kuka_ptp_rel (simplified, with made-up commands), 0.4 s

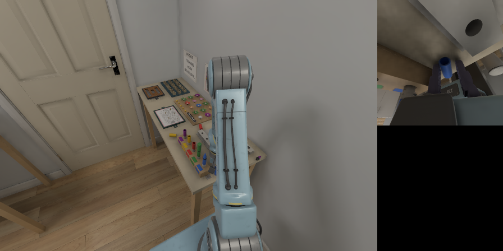R joints 22 35 -9 134 10 26 -18, 349 -162 -6, -14 10 -98, -57 -82 0, 28. Torso joints 492. Camera 15 147 664, 67 -34 -66, -45 -89 0

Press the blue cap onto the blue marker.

PTP_REL {A1 0.17, A2 0.04, A3 -0.01, A4 -0.12, A5 -0.08, A6 0.10, A7 -0.15}
GRIP(11.0)
